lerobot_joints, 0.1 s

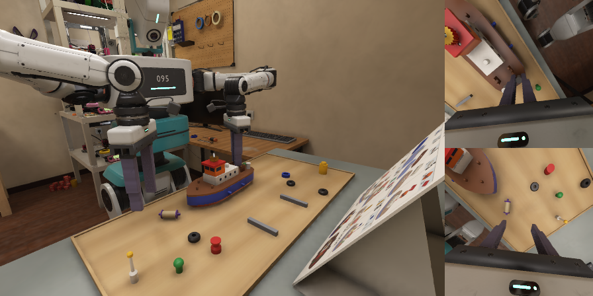R joints 117 54 -120 118 -80 77 19, 400 -244 920, 0 0 -100, 64 -77 0, 70. L joints 92 38 -96 119 -91 86 -37, 373 124 889, 0 0 -100, -88 48 0, 15. Torso joints 340. Base. Camera 837 -449 1161, -65 70 -29, 74 67 -3
{"right_j1.pos": 116.9, "right_j2.pos": 54.1, "right_j3.pos": -119.7, "right_j4.pos": 117.7, "right_j5.pos": -79.6, "right_j6.pos": 76.6, "right_j7.pos": 18.8, "right_grip.pos": 55, "left_j1.pos": 92.0, "left_j2.pos": 37.8, "left_j3.pos": -95.6, "left_j4.pos": 119.0, "left_j5.pos": -90.8, "left_j6.pos": 85.5, "left_j7.pos": -37.5, "left_grip.pos": 12, "t1.pos": 340.1, "forward.pos": 0.0, "left.pos": 0.0, "turn_left.pos": 0.0}

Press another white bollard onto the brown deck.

{"right_j1.pos": 116.8, "right_j2.pos": 54.1, "right_j3.pos": -119.7, "right_j4.pos": 117.7, "right_j5.pos": -79.7, "right_j6.pos": 76.6, "right_j7.pos": 18.8, "right_grip.pos": 55, "left_j1.pos": 92.0, "left_j2.pos": 37.9, "left_j3.pos": -95.6, "left_j4.pos": 119.2, "left_j5.pos": -91.0, "left_j6.pos": 85.4, "left_j7.pos": -37.4, "left_grip.pos": 0, "t1.pos": 340.4, "forward.pos": -0.1, "left.pos": 0.0, "turn_left.pos": 0.0}
